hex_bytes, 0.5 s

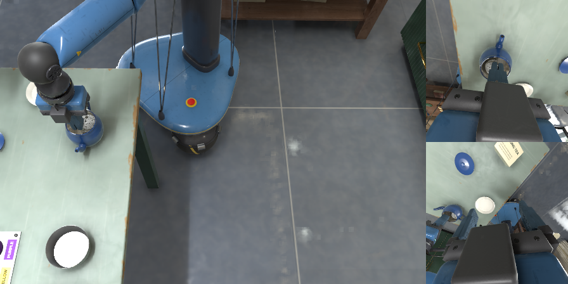R -547 648 562, 0 100 0, -71 0 70, 94. L -301 789 435, 0 100 0, -100 0 -1, 2. Camera 1672, 2 90 44, 100 -2 0

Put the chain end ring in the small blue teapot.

8008008008008008000007F87FE892800800800F14
